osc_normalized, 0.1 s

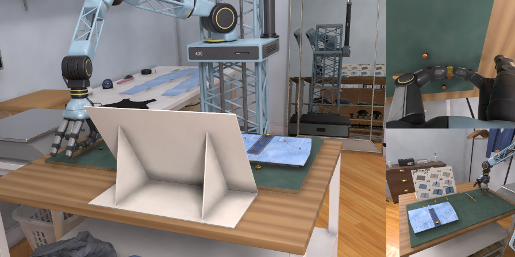R 828 -222 41, 9 0 -100, 99 -4 9, 11, tips 0 -20 158, 30 105 171, 0 15 160, -30 111 168. Base. Camera 1952 777 520, -86 -43 -29, -43 90 -7

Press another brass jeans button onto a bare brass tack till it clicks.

[0.000, 0.000, 0.000, 0.000, 0.000, 0.000, 1.00, 0.000, 0.000, 0.000, 0.000, 0.000, 0.000, 0.000, 0.000, 0.000, 0.000, 0.000, 0.000, 0.000, 0.000, 0.000]
